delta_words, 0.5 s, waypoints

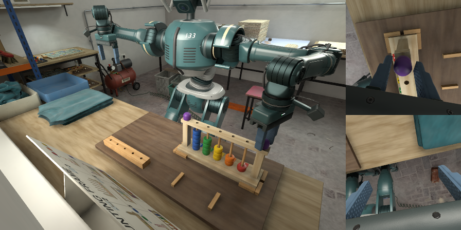R -330 248 968, 0 100 0, -79 0 61, 110. L 251 351 411, 1 100 0, -85 1 -52, 37. Base. Camera 530, -1 52 85, 100 3 0

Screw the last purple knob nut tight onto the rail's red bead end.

R right 0 tipaway 0 L right 0 tipnear 1 ccw 67 B500500500
